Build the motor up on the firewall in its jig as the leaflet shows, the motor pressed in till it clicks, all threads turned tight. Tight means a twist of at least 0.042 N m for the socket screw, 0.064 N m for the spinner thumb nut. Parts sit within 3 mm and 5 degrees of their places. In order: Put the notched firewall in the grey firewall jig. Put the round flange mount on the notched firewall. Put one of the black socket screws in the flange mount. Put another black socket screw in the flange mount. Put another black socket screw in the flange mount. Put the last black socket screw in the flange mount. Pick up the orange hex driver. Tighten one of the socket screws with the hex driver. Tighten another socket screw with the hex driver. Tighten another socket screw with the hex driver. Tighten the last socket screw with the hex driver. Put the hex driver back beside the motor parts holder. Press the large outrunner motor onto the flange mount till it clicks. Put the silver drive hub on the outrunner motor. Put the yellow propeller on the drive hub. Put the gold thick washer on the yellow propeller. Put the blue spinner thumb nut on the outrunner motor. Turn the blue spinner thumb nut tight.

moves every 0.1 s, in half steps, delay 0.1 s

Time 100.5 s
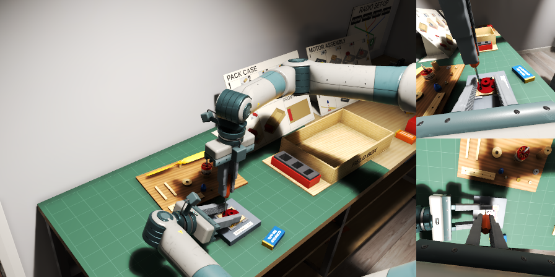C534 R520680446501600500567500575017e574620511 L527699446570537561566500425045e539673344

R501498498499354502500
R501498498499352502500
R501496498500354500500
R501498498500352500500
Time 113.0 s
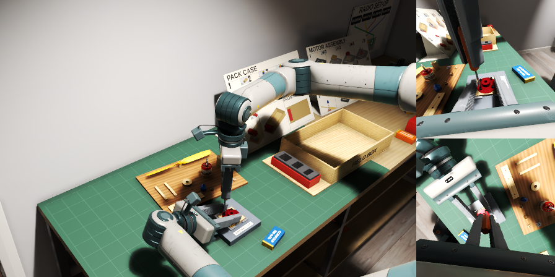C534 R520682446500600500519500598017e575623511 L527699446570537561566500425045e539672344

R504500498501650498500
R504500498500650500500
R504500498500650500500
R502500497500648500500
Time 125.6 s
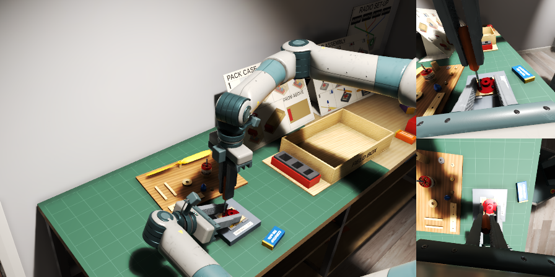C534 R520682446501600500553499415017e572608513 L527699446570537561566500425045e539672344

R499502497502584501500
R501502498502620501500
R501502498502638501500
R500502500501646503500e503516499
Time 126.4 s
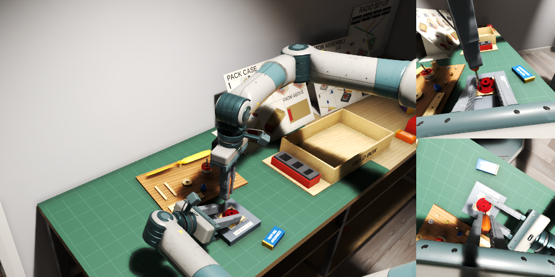C534 R520682446501600500428501430017e573612512 L527699446570537561566500425045e539672344

R500502500502648501500
R500502500502648501500
R502502501502648501500
R502502501502650501500e501516496
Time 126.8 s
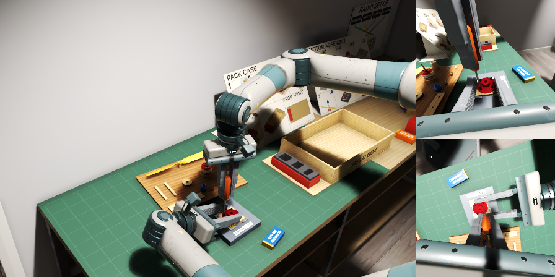C534 R520682446501600499400501491017e573615512 L527699446570537561566500425045e539672344

R502502501503650499500
R502502501503650499500
R502502501503650499500
R503502499503650499500
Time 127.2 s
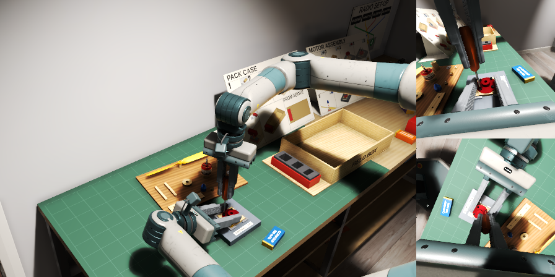C534 R520682446500600499423501563017e574617512 L527699446570537561566500425045e539672344

R503502499503650499500
R503502499501648498500
R503502499501648498500
R503502499500648500500
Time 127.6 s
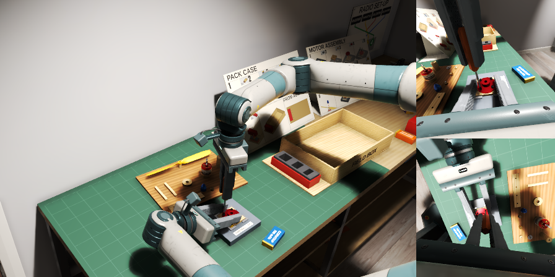C534 R520682446500600500489500599017e574621511 L527699446570537561566500425045e539672344

R504502498501650498500
R504502498500650500500
R504502498501650498500e503526492
R504502498500650500500
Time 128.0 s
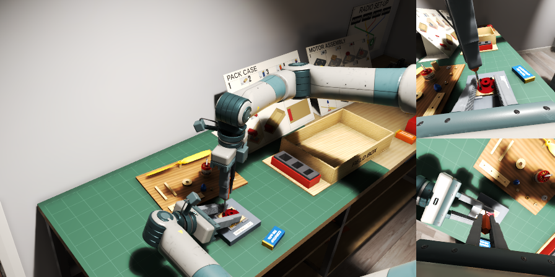C534 R520682446500600500562500578017e575625510 L527699446570537561566500425045e539672344

R504502498500650500500
R502502497500650500500
R502502497498642499500
R501502498498606499500
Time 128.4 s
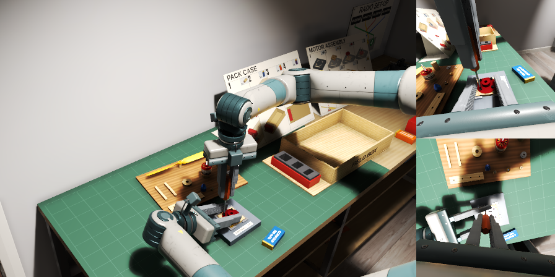C534 R520682446500600501599500513017e575629509 L527699446570537561566500425045e539672344

R501502498498564499500
hold
hold
hold
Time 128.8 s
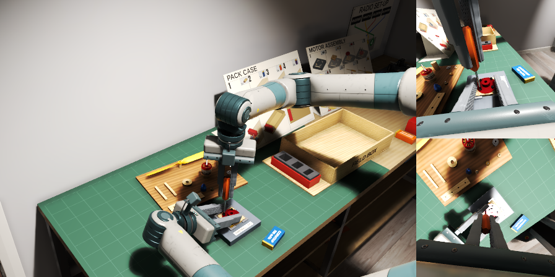C534 R520682447501600500599499485017e576631508 L527699446570537561566500425045e539672344

hold
R502500497499486502500
R502500497499472502500
R502500497499472502500
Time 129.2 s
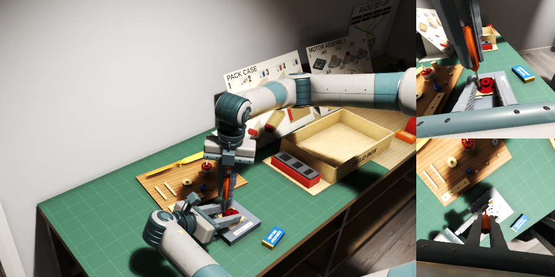C534 R520682447500600500599500490017e576631508 L527699446570537561566500425045e539672344

R502498497500480500500
R502494497
R502490497
R501484498e495482504
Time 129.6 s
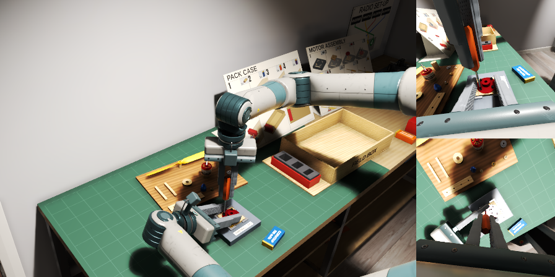C534 R520682446500600500600500498017e576630508 L527699446570537561566500425045e539672344

R501476498e493470507
R500470500e490460508
R504468498500498500500e492460509
R517474497500484500500e498470511
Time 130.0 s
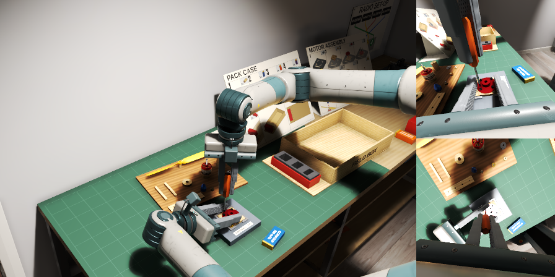C534 R520679446500600500600500499017e574625510 L527699446570537561566500425045e539672344

R531484497498468499500e506480513
R544492495498454499500
R550496497498448499500
R551496495500446500500
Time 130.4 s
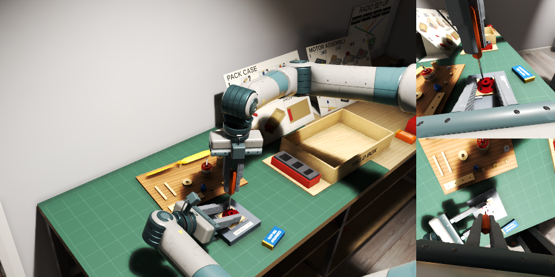C534 R525677446500600500598500518017e576622512 L527699446570537561566500425045e539672344

R547498495500442500500
R534498496500418500500
R519498496500390500500
R508498498500366500500
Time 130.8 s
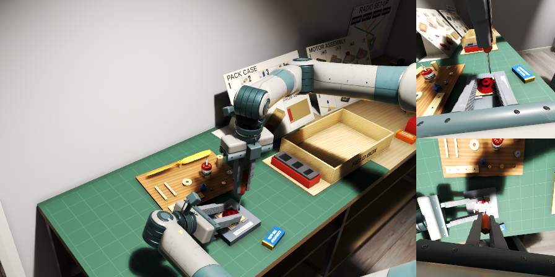C534 R531677445500600500584500555017e578621515 L527699446570537561566500425045e539672344

R504498498500354500500
R503498499499350502500
R503498499499350502500
R501498498497350501500
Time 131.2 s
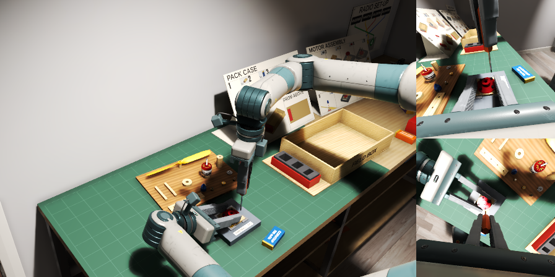C534 R531677445500600500522500598017e578618515 L527699446570537561566500425045e539672344

R501498498498350499500
R501498498500348500500e494476501
R501498498499348502500
R501498498499348502500
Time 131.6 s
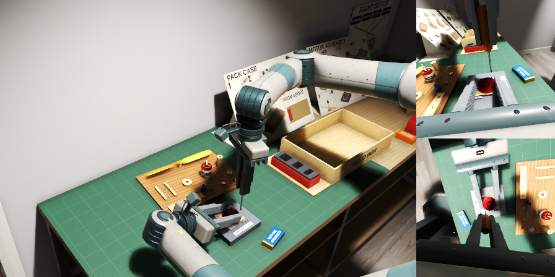C534 R531677445500600500445500584017e578615516 L527699446570537561566500425045e539672344

R503498499499348502500
R501498498500348500500
R501498498500348500500
R501498498500348500500
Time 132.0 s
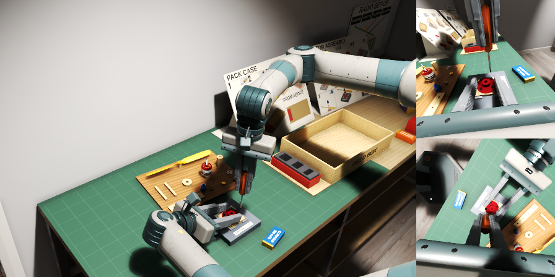C534 R531677445500600500402500519017e577613516 L527699446570537561566500425045e539672344

R501498498500348500500
R501498498500348500500
R502498497500348500500e494482498
R502498497500348500500
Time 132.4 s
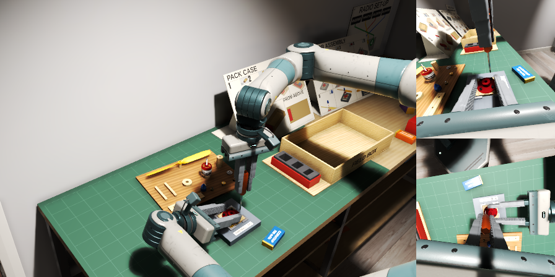C534 R531677445500600500418500443017e577610516 L527699446570537561566500425045e539672344

R501498498500348500500
R501498498500348500500
R501498498497348501500
R501498498498348499500
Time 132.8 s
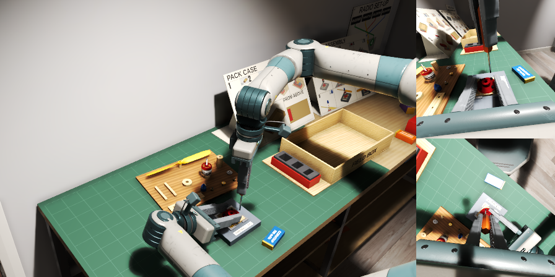C534 R531677445500600500484500401017e577608517 L527699446570537561566500425045e539673344

R503498499500356500500e497482501
R503498499500392500500
hold
R501498498500472500500
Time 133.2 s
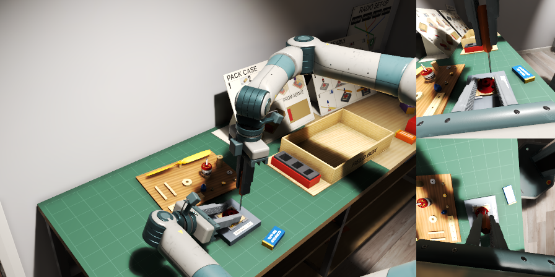C534 R531677445501600500546500411017e576606517 L527699446570537561566500425045e539672344

R501498498
hold
hold
R499504497
R497510498
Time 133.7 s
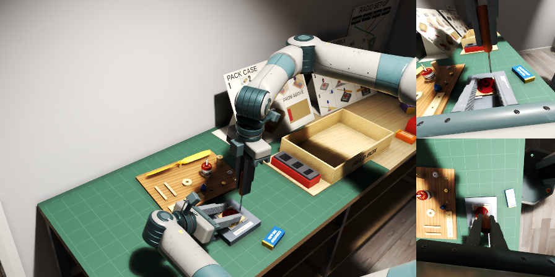C534 R531677445501600500549500413017e576605517 L527699446570537561566500425045e539672344

R497516498
R498518499
R501516498
R501514498
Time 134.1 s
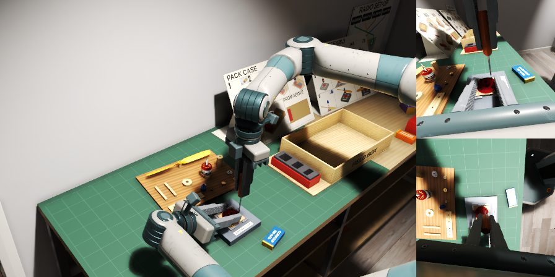C534 R531679445501600500549500413017e576607516 L527699446570537561566500425045e539672344

R501510498
R501508498
R501508498
hold
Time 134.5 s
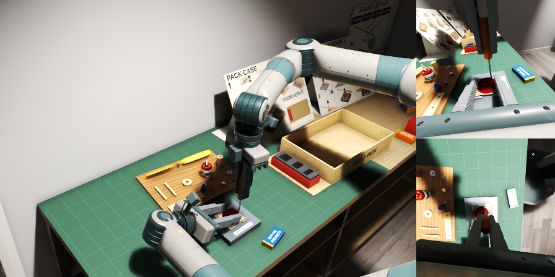C534 R531681445501600500549500413017e576608516 L527699446570537561566500425045e539672344

hold
R499504497499506502500
R499504497499542502500
R499504497499584502500
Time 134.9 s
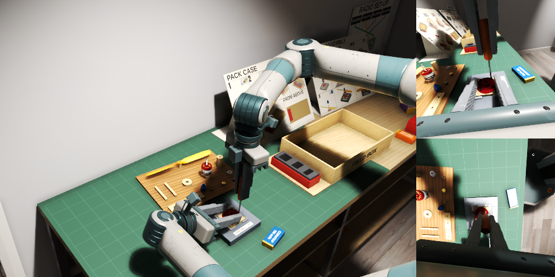C534 R531681445501600500548500412017e576608516 L527699446570537561566500425045e539672344

R499504497499618502500
R499504497501636503500
R499502497501644503500
R498502499502646501500
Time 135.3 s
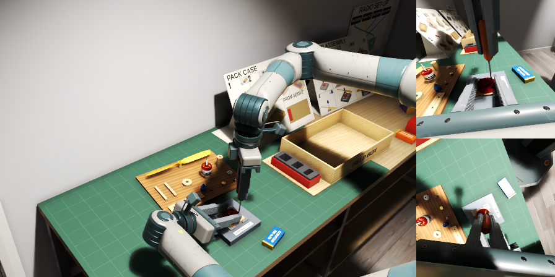C534 R531682445501600500492500400017e576611516 L527699446570537561566500425045e539672344

R498502499500646500500e504518501
R500502500500646500500
R500502500501646503500
R500502500502646501500
